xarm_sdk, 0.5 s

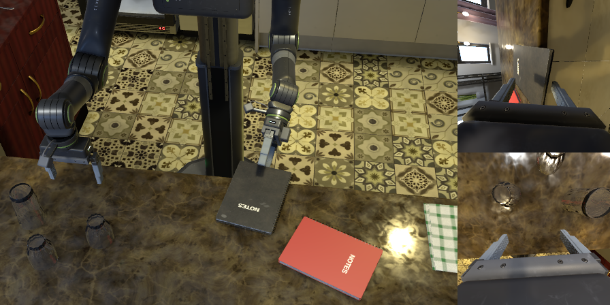R 640 -235 130, 0 0 -100, 0 -100 0, 110. L 456 215 30, 85 -17 -50, -49 8 -87, 76. Camera 1482 296 1175, -67 -12 -73, -15 99 -2
right.set_servo_cartesian([640.3, -235.5, 129.7, -180.0, 0.1, 0.0])
right.set_gripper_position(850)
left.set_servo_cartesian([455.9, 215.1, 29.6, -120.1, -1.0, -100.7])
left.set_gripper_position(587)

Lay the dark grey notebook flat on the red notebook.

right.set_servo_cartesian([640.7, -234.9, 129.9, -180.1, 0.1, 0.0])
left.set_servo_cartesian([484.4, 210.2, 14.8, -120.0, -0.2, -100.8])
